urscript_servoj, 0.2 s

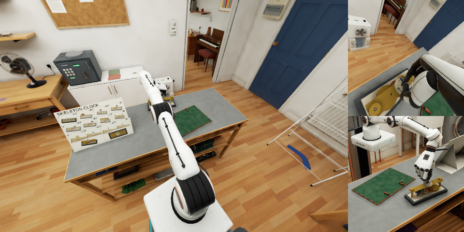R joints 9 72 25 -62 87 54, 859 -244 108, 1 -1 -100, 18 -98 1, 0, tips 24 52 155, 27 78 156, 9 64 89, -15 61 79, -32 59 72. Torso joints 535. Camera 10 114 783, 60 -36 -71, -52 -86 0
servoj([0.1519, 1.2567, 0.4310, -1.0846, 1.5138, 0.9406])
rq_move(255)
set_thumb([0.024, 0.052, 0.155])
set_index([0.027, 0.078, 0.156])
set_middle([0.009, 0.064, 0.089])
set_ring([-0.015, 0.061, 0.079])
set_little([-0.032, 0.059, 0.072])
set_torso([0.535])

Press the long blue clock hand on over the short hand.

servoj([0.1511, 1.2763, 0.4129, -1.0855, 1.5192, 0.9358])
rq_move(254)
set_thumb([0.026, 0.061, 0.152])
set_index([0.028, 0.069, 0.152])
set_ring([-0.015, 0.062, 0.079])
set_little([-0.031, 0.059, 0.073])
